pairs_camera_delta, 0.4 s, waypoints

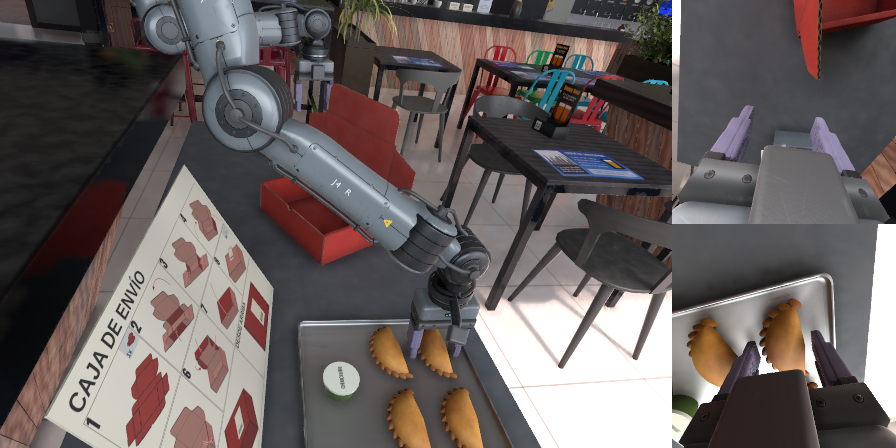R 172 217 708, -5 83 56, 99 -1 10, 66. L -66 -330 1120, -7 86 50, -94 10 -32, 74. Base. Camera 566, 12 -83 -55

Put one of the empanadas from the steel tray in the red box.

R: position x=-1 y=+1 z=+1 rotation rx=+0.0 ry=-0.1 rz=+0.2 grip=-5 | L: position x=+0 y=+0 z=+0 | base forward=+0 left=+0 turn_left=+0.0
